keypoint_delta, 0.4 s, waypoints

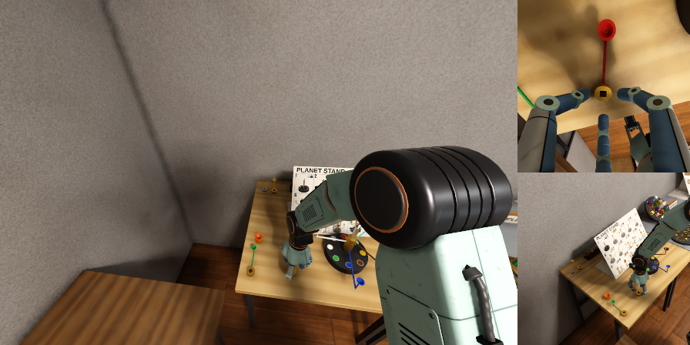R 124 684 332, 0 100 -1, 55 -1 -83, 46, tips 0 -31 147, 27 15 146, -27 15 147. Base. Camera 733, 0 61 79, 100 0 0

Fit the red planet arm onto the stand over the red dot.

R500531500497500504502500496i500500500m500500500 B500500500
